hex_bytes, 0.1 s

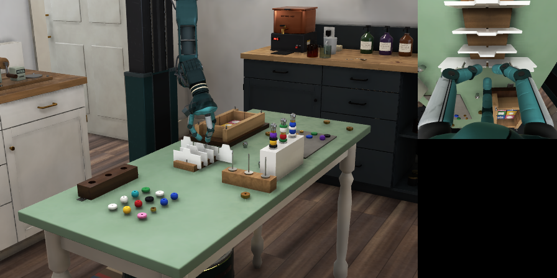R -23 557 1793, 6 100 8, -39 -5 92, 23, tips 0 -20 153, 17 10 153, -17 10 153. Base. Camera 644, -1 30 95, 100 2 0

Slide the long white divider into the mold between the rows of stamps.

804802845800800800D85800800800800800800800800800800800800
